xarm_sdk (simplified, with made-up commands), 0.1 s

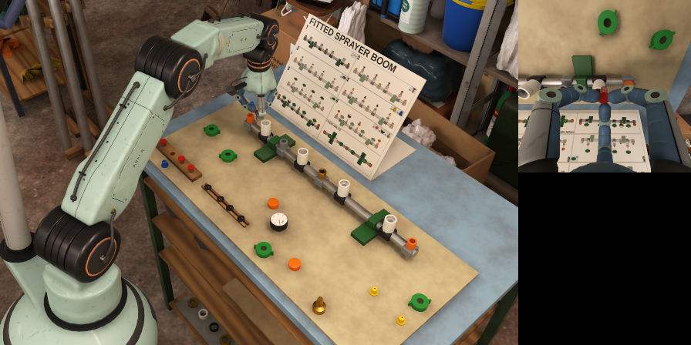R 582 190 124, -1 0 -100, 51 86 0, 14, tips 0 -17 132, 12 7 132, -12 7 132. Base. Camera -193 -727 1104, 46 54 -71, 76 -65 0
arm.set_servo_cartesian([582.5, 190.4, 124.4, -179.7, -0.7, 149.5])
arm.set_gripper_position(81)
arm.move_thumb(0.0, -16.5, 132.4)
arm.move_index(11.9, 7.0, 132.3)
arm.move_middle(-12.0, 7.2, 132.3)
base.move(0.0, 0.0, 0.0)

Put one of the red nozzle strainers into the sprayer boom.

arm.set_servo_cartesian([598.6, 182.0, 123.6, -179.9, -0.4, 149.4])
arm.set_gripper_position(2)
arm.move_thumb(0.0, -14.3, 131.5)
arm.move_index(8.4, 4.7, 130.1)
arm.move_middle(-8.5, 4.9, 129.9)
